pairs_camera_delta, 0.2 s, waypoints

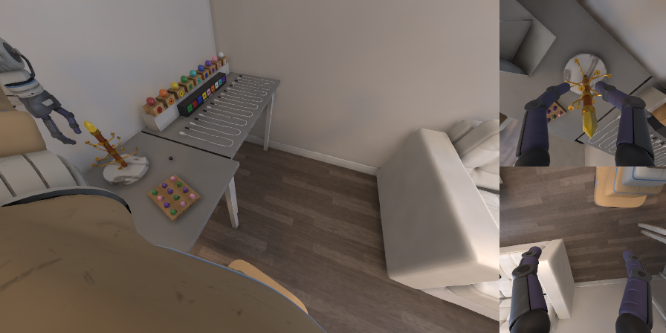R 488 187 214, 0 64 77, -85 -41 34, 126, tips 0 -74 146, 0 74 147. L -595 -105 563, -2 64 77, -31 -74 60, 39, tips 0 28 146, 0 -28 147. Base. Head 32 50. Camera 586, 0 -64 -77

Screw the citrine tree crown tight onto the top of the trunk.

R: position x=+0 y=+0 z=+0 rotation rx=+0.1 ry=+0.0 rz=+0.0 | L: position x=+22 y=-36 z=-17 rotation rx=-0.1 ry=+3.7 rz=+3.5 grip=+1 thumb thumb_x=+0 thumb_y=+0 thumb_z=+0 index index_x=+0 index_y=+0 index_z=+0 | base forward=+0 left=+0 turn_left=+0.0 | head pan=-0.1 tilt=+0.0
